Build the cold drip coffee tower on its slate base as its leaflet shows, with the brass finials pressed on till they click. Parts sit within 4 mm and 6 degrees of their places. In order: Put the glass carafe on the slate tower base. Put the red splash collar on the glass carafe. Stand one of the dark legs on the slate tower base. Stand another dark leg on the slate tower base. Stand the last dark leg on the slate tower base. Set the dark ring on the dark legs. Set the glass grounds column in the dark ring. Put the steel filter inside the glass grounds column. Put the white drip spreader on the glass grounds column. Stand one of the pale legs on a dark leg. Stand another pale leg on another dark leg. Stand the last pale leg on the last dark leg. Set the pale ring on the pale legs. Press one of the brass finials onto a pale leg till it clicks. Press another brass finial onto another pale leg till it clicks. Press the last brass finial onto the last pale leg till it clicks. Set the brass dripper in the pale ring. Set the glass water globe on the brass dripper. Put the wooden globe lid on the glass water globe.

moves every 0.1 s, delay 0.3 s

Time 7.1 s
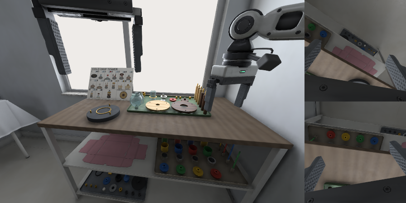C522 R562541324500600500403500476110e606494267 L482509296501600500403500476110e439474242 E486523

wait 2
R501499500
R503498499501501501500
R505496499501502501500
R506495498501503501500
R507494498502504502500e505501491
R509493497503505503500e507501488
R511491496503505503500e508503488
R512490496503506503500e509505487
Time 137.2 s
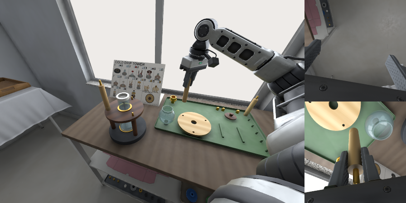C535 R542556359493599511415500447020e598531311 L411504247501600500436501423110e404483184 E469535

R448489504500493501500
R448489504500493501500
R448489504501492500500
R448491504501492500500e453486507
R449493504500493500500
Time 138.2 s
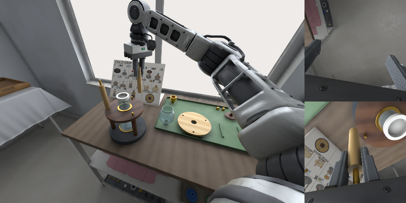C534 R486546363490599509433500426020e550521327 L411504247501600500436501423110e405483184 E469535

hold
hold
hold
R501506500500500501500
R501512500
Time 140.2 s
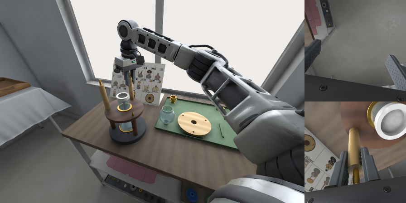C535 R477558364489599509436500423020e544526328 L411504247501600500436501423110e404483184 E469535

R500498500
R500487500
R500475500
R500464500e492477495
R503459499
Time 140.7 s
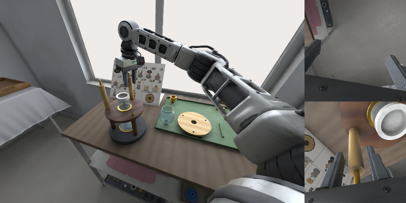C535 R477558364488599509436499423037e544527328 L411504247501600500436501423110e404483184 E469535

R517464499501503500500
R532476500502506501500e528489499
R545492500503508501500e547496500
R552505499503508501504e555506499
R554512499503508501500e555511496
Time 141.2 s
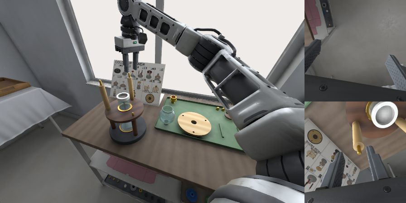C534 R482539364488599510434500425037e543517326 L411504247501600500436501423110e405483184 E469535

R554513499503509501500
R554512498503509501500
R554512499503508501500
R554512499502508501500
R554512499502508501500
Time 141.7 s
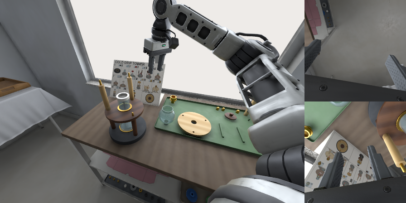C535 R510542363488598519422503437041e571520324 L411504247501600500436501423110e404483184 E469535

R554512499503508501500
R553512499503508501500
R553512498503509501500
R554512499503509501500
R554512499503508501500
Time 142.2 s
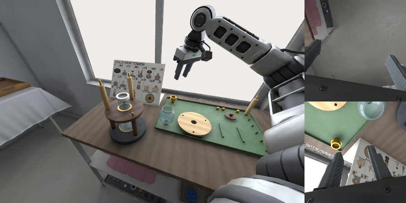C535 R540549363489596526414504450041e596528313 L411504247501600500436501423110e404483184 E469535

R554512499503508501500
R554511499503509501500
R554512498503509501500
R554512498503508501500e515511469 Le500500500
R554512499503508501500
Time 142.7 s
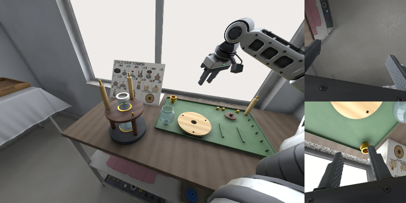C535 R569556362491594533407504465041e613535294 L411504247501600500436501423110e404483184 E469535

R554512500503508501500
R554512498503509501500
R554511498503509501500
R555512499503508501500e504508481
R555512499503508501500
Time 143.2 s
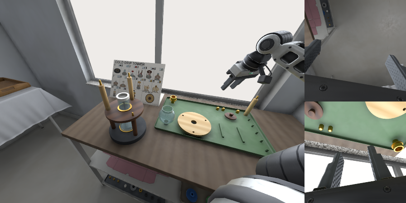C535 R599562361495592540402503480041e621540277 L411504247501600500436501423110e404483184 E469535

R554512499503509501500
R554512498503509500500
R553511498504508500500
R549510499504508501500
R544509499503507501500e499505503
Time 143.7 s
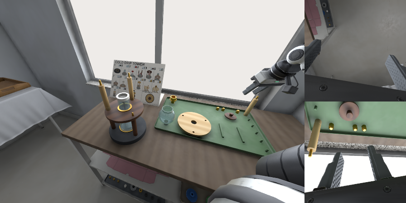C534 R629569360499589545400501496041e623543268 L411504247501600500436501423110e404483184 E469535

R535507499502506500500
R525505500501504500500
R513503500501502500500
hold
hold
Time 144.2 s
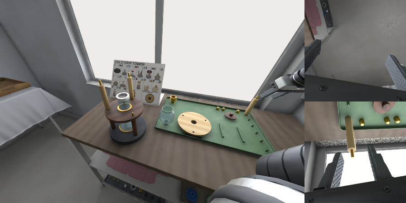C535 R652574359504587550400500509041e623544267 L411504247501600500436501423110e404483184 E469535

hold
hold
R501506511
R502514521
R502522524
R502526522
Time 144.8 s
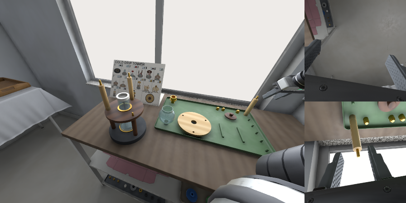C535 R654574359505586550400500510041e623544268 L411504247501600500436501423110e404483184 E469535

R502528520
R502528518
R502523513
R501517509
R501511506
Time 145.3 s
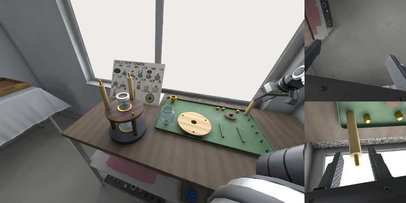C534 R655586371505587550400500510041e620543279 L411504247501600500436501423110e404483184 E469535

R501506504
hold
hold
R500500500
R500500500500500500468
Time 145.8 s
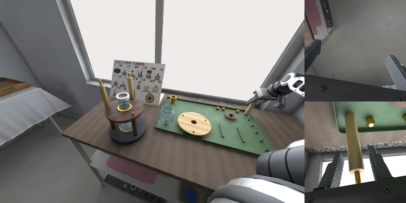C535 R656595376505586550400500510041e618542286 L411504247501600500436501423110e404483184 E469535

hold
hold
hold
R500496500
R500488500
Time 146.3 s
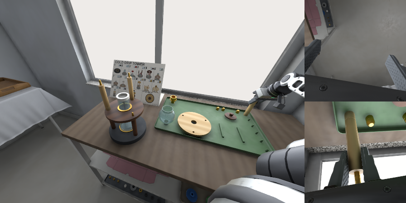C535 R656595376505586550400500510020e618542286 L411504247501600500436501423110e404483184 E469535

R500477500
R500467500
R489466498
R471470494500498500500
R457476489500497500500e509510475
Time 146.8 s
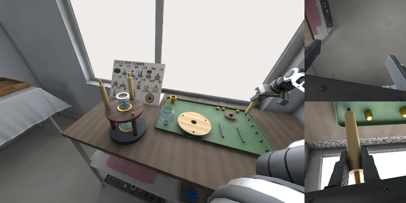C535 R656587376505586550400500510020e618541285 L411504247501600500436501423110e404483184 E469535

R450482487500496500500
R447488488500496501500
R446490487499496501500
R445490487499496501500
R445490487500495501500e501504494
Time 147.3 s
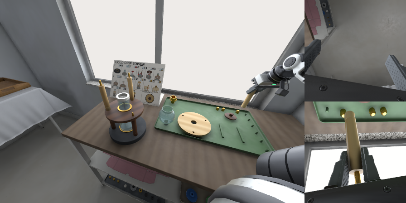C534 R637574371503586551400501505020e621544276 L411504247501600500436501423110e404483184 E469535

R445490487500495501500
R445490487499496501500
R445491487499496501500
R445491487499496501500
R445490487499496501500e497498514
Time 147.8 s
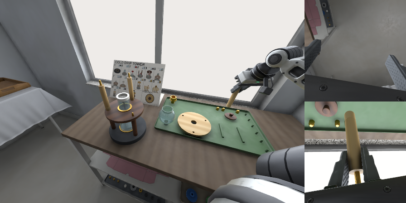C535 R608568364499586551400500498020e623545270 L411504247501600500436501423110e404483184 E469535

R445489487500495500500
R446489487500495500500
R446490487499496501500
R446490488499496501500
R446490488500496500500
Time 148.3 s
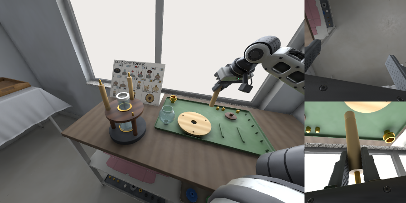C535 R578561357496586551400501491020e621543276 L411504247501600500436501423110e405483184 E469535

R447489487500496500500
R447489486500496500500
R447489487500496500500
R447489487500496501500e470480535
R446489487500496501500
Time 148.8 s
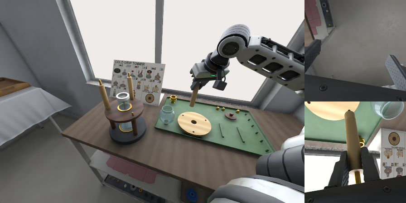C535 R549556350492587550401500484020e615536292 L411504247501600500436501423110e405483184 E469535

R447489487500496500500
R447490487499496500500
R447489487500496500500e454478526
R447490487500496500500e453478521
R447491487500496501500
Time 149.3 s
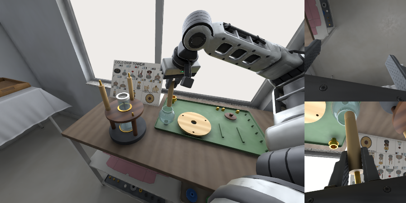C534 R520550343489587549403500477020e597526312 L411504247501600500436501423110e404483184 E469535

R450495488500497501500
R456500490500497501500
R465503492500497500500
R475505494
R485504496
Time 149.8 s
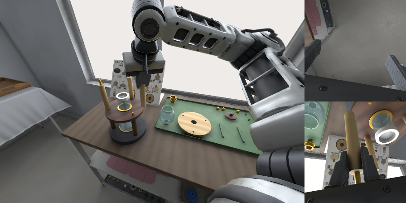C535 R492546336486587548404500471020e571515323 L411504247501600500436501423110e405483184 E469535

R494502498500499501500
hold
R500500500
hold
R500503500
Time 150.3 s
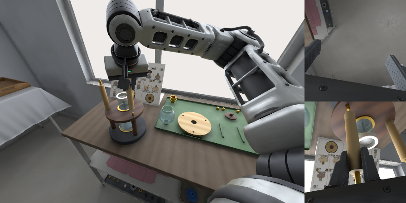C535 R482548334484587547405500469020e559514325 L411504247501600500436501423110e405483184 E469535

R501508500
R501510500
R501509500
R500507499e501499500
R500506500
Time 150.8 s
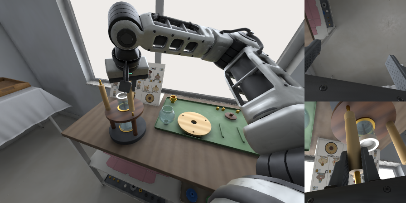C535 R482550334484587547405500468020e560515325 L411504247501600500436501423110e405483184 E469535

R500505500
R500505500
hold
hold
R500500500
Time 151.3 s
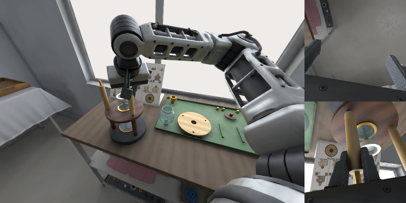C535 R482554334484587547405500468020e560516326 L411504247501600500436501423110e404483184 E469535

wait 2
R500505500
R500509500
R500508500
R500505500500500500518
hold
R500502500
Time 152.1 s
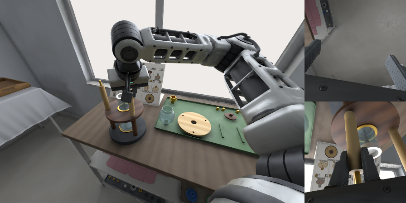C535 R482556334484587547405500468020e560518326 L411504247501600500436501423110e404483184 E469535

hold
R500498500
R500487500
R500475500
R500464500
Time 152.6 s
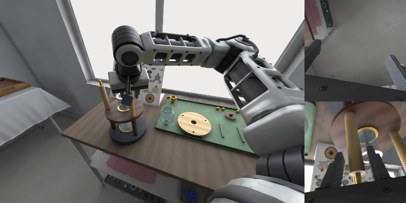C535 R482558334484587547405500468038e560518326 L411504247501600500436501423110e404483184 E469535

R503458501
R517463503499500499500
R533475505497501499500e527493492
R544492508496501499500
R549507509495500498540
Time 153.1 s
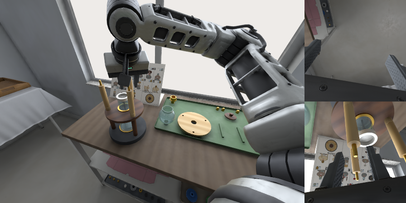C535 R483543334484587547405499468038e560513324 L411504247501600500436501423110e404483184 E469535

R548519509495500498540
R546526508495501498540
R544530507495501498514
R542531507495501498500
R542532507495501498500
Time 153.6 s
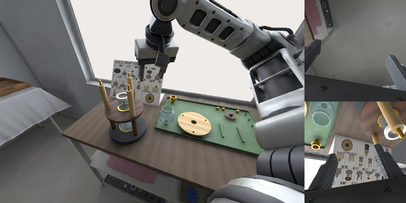C535 R505540338486590541405499469077e580517320 L411504247501600500436501423110e404483184 E469535

R542532508495501498500
R542532507495501498500
R542532507495501498500
R542532507496500499500
R542532507496500499500
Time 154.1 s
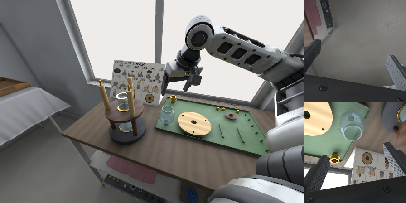C535 R529558342489594532404499470091e601529309 L411504247501600500436501423110e404483184 E469535

R542531507495501498500
R542531508495501498500
R542532507495501498500e512506476
R542531506496501498500e509506480
R538528506496501498500e506504484
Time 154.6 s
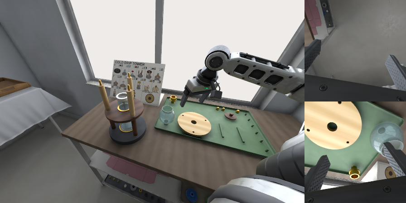C534 R552575346492597524404499471091e614536293 L411504247501600500436501423110e404483184 E469535

R533525506496501499500e504502489
R526520505497500499500
R520514504
R511508502
hold
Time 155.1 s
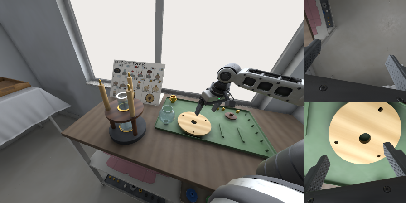C535 R573591349495599515404499473091e619538283 L411504247501600500436501423110e404483184 E469535

hold
hold
hold
R498511506499501500500
R496524511
R495531514
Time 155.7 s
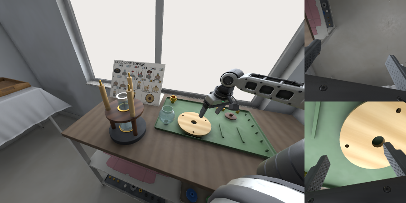C535 R579595350496599514404500472091e620538281 L411504247501600500436501423110e404483184 E469535

R495532513
R497528509
R498522505
R499514502
R499508501
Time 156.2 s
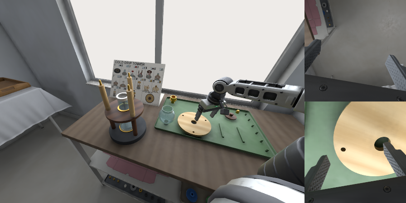C535 R577607355496599513404500473091e616538288 L411504247501600500436501423110e404483184 E469535

R500504501
hold
hold
R501499500500500500475
hold
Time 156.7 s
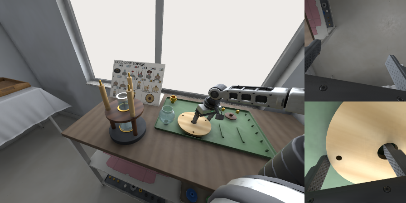C534 R576615357496599514404500473091e615538292 L411504247501600500436501423110e404483184 E469535

R500500500
hold
R500497500
R500485500
R499470500
R499457500
